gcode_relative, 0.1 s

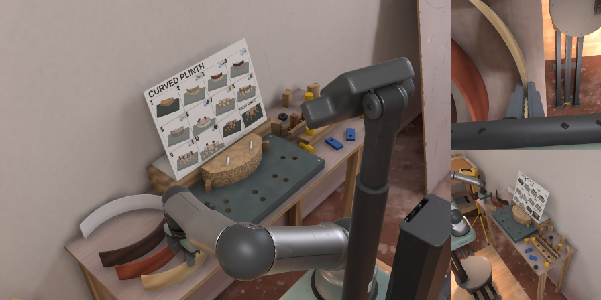R 384 214 907, 0 0 -100, -100 2 0, 4. Base. Camera -334 694 1958, 58 -52 -63, -71 -70 -7

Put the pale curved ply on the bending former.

G91 G1 X0.0 Y-0.1 Z5.8 A0.0 B0.0 C0.0 S0.0
